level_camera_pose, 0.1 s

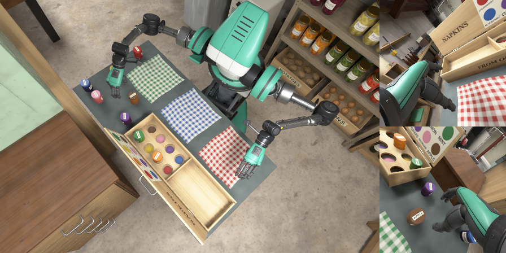R -302 1127 650, 0 100 -1, -37 -1 -93, 69, tips 15 5 125, 24 89 125, 6 89 125, -10 40 66, -21 39 60. L 297 1109 253, -19 94 -29, 49 35 80, 96, tips 15 12 123, 21 -106 124, 4 -106 125, -13 -107 122, -28 -104 102. Base. Camera 1264, 4 93 37, 100 -5 0
R425782412500600499463499407069t500500500i500500500m500500500r500500500l500500500 L574777313481594471549535580096t500500500i500500500m500500500r500500500l500500500 B500500500

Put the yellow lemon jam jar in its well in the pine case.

R420782424500600499455499411069
